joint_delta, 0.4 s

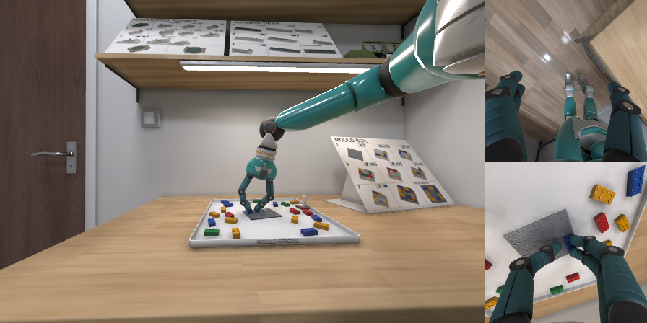R joints 117 108 -104 110 99 -56 -21, 477 -436 31, 24 9 -97, 69 69 23, 12, tips 0 -16 146, 12 13 144, -12 13 146. L joints 138 69 -85 103 -63 95 -26, 467 158 220, 0 0 -100, 0 -100 0, 126, tips 0 75 145, 12 -74 147, -12 -74 147. Torso joints 385. Base. Head -46 0. Camera 156 -63 162, 70 -72 0, -72 -70 0

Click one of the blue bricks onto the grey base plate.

R491465504396650425393503t500500500i500502504m500503502 L502499501499501502501500 T499 B500500500 E501500
